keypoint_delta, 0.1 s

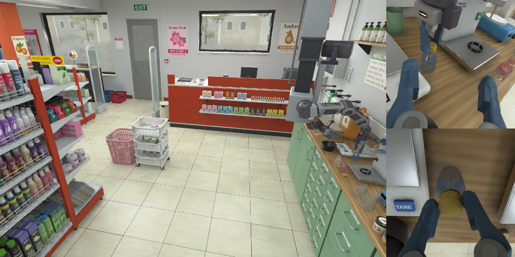R 1249 841 1490, 0 100 -1, 8 -1 -100, 26. L 1137 782 1591, 51 23 -83, -85 0 -53, 72. Base. Camera 934, 0 41 91, 100 0 0

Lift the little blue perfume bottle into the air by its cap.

R500485500501500489499500511 L500500500500500500500500500 B500500500
